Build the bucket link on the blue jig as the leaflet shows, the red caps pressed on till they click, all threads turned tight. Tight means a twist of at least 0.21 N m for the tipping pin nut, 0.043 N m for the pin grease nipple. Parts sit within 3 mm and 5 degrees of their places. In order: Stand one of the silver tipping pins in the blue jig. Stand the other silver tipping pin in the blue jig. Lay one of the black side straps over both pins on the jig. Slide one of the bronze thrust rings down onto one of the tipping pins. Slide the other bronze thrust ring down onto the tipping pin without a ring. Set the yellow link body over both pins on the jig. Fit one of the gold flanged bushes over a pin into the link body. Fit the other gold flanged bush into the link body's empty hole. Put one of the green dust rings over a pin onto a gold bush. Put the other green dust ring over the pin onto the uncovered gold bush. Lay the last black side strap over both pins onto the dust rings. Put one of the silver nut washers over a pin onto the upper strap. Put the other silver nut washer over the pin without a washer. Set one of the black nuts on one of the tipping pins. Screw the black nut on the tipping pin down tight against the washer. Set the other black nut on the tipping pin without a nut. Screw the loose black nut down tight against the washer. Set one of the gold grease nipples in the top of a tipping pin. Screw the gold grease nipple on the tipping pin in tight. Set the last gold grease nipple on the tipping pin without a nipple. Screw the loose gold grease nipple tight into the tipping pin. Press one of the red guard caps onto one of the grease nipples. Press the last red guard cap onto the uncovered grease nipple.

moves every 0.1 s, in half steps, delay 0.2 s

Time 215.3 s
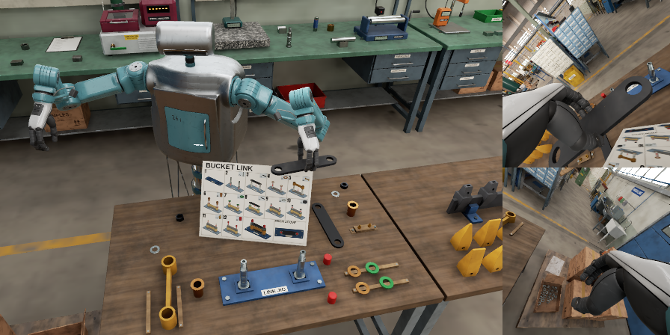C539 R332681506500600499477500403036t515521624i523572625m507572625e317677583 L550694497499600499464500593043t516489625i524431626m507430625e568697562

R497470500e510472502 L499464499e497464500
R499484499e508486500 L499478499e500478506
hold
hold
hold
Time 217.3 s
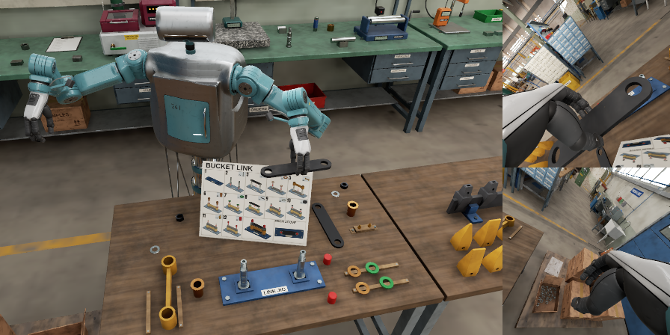C539 R331674506500600500477500403036t515521624i523572625m507572625e319672583 L539692484500600500473500596043t514489625i523431625m506430625e565689553

L454516455499510501500e494488467
L451516455500508500500e491490464
L451516455500508500500e488488462
L450518456499508501500e484492463
L449522455499508501500e481496463
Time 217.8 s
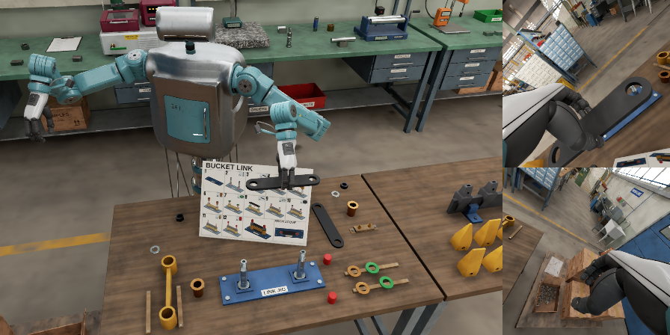C539 R331674506500600500477500403036t515521624i523572625m507572625e319672583 L527698472500600500481500598043t514489625i523431625m506430625e563686543

L446524452499508501500e477496458
L446528449499508501500e474498458
L447532448499506501500e473496460
L453536448500504500500e477488461
L464536451e482482467
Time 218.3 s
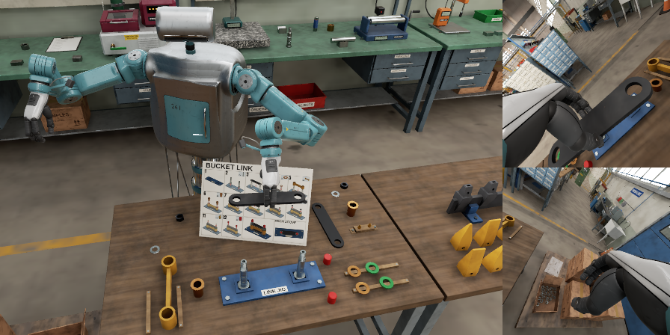C539 R331674506500600500477500403036t515521624i523572625m507572625e319672583 L514706460499600500487500599043t514489625i523431625m506430625e556686533

L476536454499502501500e489476474
L487534457499500501500e493472479
L499532462499498501500e498470483
L509528466499496501500e500470486
L519524468499496501500e502472490
